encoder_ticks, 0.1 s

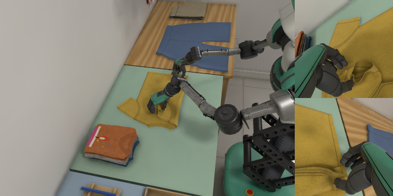R joints 41 30 -37 94 8 -91 68, 580 -237 27, 0 0 -100, 79 -61 0, 35, tips 15 22 124, 21 72 125, 4 72 125, -13 72 122, -28 73 109. L joints 72 20 -77 72 32 -70 69, 644 66 27, 0 0 -100, -98 -20 0, 35, tips 15 -22 124, 21 -71 125, 4 -71 125, -13 -71 121, -28 -73 109. Torso joints 235. Base. Camera 397 1057 1067, 21 -70 -68, -97 -24 -6
2511,2389,1632,3118,2140,1015,2818,35,15,22,124,21,72,125,4,72,125,-13,72,122,-28,73,109,2872,2273,1172,2863,2415,1251,2832,35,15,-22,124,21,-71,125,4,-71,125,-13,-71,121,-28,-73,109,235,0,0,2048

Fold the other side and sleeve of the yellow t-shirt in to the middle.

2531,2394,1622,3097,2153,1026,2818,35,15,22,124,21,72,125,4,73,125,-13,72,122,-28,74,109,2878,2260,1176,2831,2421,1264,2816,34,15,-22,124,21,-71,125,4,-71,125,-13,-71,121,-28,-74,109,234,0,0,2048
